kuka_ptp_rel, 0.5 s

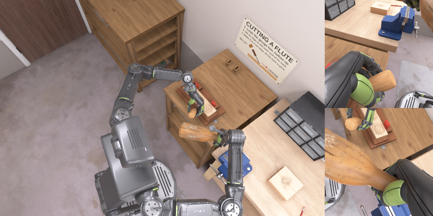R joints 89 24 -75 89 93 -89 20, 460 -40 1073, -40 -19 -90, 60 69 -41, 0, tips 15 46 121, 22 48 125, 5 43 122, -13 47 122, -27 48 108. L joints 66 60 -73 90 122 -62 -10, 450 198 980, -47 -42 -77, -74 67 9, 32, tips 5 -22 123, 21 -68 125, 5 -70 125, -13 -69 122, -27 -65 109. Torso joints 463. Base. Camera 95 -264 2278, 14 39 -91, 93 -38 -2

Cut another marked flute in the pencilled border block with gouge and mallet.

L: PTP_REL {A1 1.35, A2 0.50, A3 -0.64, A4 1.47, A5 -1.73, A6 0.17, A7 4.90}
L: GRIP(16.4)
L: SET_thumb({thumb_x -1.2, thumb_y 0.4, thumb_z -0.2})
